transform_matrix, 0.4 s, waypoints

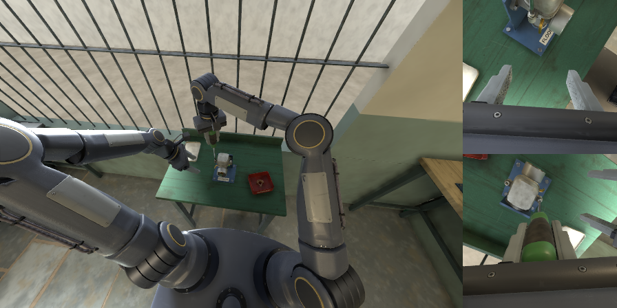R 466 157 1071, 0 0 -100, -58 82 0, 29. L 404 234 964, 24 -44 -87, -87 -49 0, 70. Base. Head 9 52. Camera 47 14 1535, 61 9 -79, 15 -99 0
right matrix: -0.818 -0.576 -0.003 0.466 -0.576 0.818 0.001 0.157 0.002 0.003 -1.000 1.071; gripper: 0.029
left matrix: 0.422 -0.873 0.244 0.404 -0.755 -0.488 -0.438 0.234 0.501 0.001 -0.865 0.964; gripper: 0.070
base: 0.000 0.000 0.000
head: 0.155 0.907

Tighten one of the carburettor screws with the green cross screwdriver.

right matrix: -0.974 0.228 0.000 0.466 0.228 0.974 0.004 0.158 0.001 0.004 -1.000 1.068; gripper: 0.019
